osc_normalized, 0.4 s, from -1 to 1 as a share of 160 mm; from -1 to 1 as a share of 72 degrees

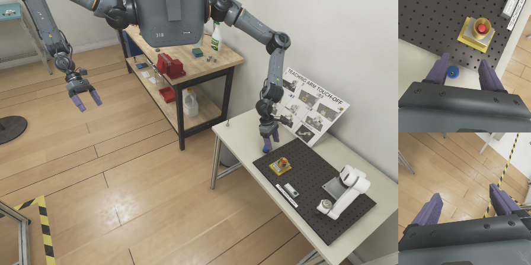R 276 -445 1091, 61 34 -72, 76 -51 40, 94. L 562 407 909, 43 27 -86, 52 -85 0, 60. Base. Camera 1140 -150 1752, -65 18 -74, 24 97 2

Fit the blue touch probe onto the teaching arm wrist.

[0.000, 0.000, 0.000, 0.000, 0.000, 0.000, -1.00, -0.295, -0.035, -0.091, 0.015, -0.033, 0.001, -0.27, 0.000, 0.000, 0.000]
